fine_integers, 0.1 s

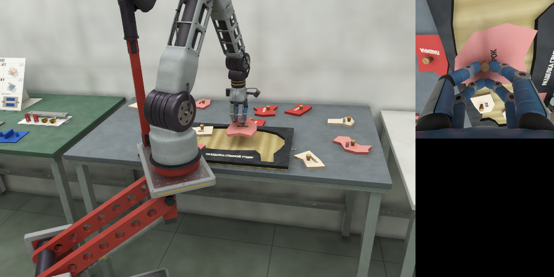R 599 276 93, 0 1 -100, -60 -80 0, 11, tips 18 -13 146, 18 14 146, -18 5 145, -18 -5 145. Base. Camera 97 -1076 739, 23 86 -45, 96 -29 -6
59912,27609,9341,-29791,9836,90,1108,1842,-1298,14558,1842,1410,14578,-1843,498,14500,-1843,-473,14517,0,0,0

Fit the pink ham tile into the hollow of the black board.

59896,27615,9350,-29807,9840,66,0,1843,710,13527,1842,-1689,12884,-1842,-2247,12755,-1842,2278,12769,3709,-2386,-155
